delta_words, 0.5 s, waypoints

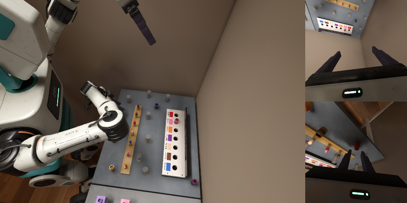R -156 790 573, 42 87 26, -53 0 85, 38. L -8 309 573, 48 87 14, -28 0 96, 128. Base. Camera 858, 4 79 62, 100 -5 0

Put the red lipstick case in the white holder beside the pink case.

R down 35
